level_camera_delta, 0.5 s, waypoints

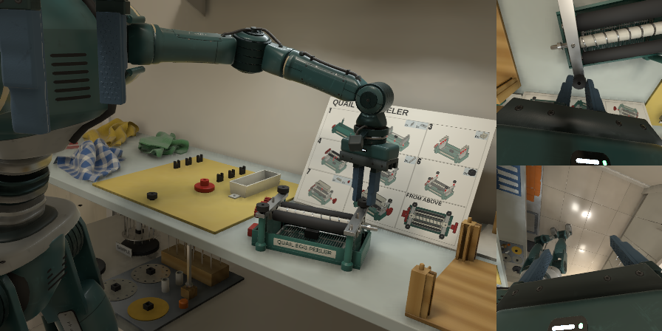R -123 61 358, 0 100 0, -16 0 -99, 110. L 258 346 964, 1 100 -1, -70 1 72, 24. Base. Camera 1304, 1 28 96, 100 -4 0

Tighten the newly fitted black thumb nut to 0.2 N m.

R500500500500500500500 L500500501501622500476 B500500500
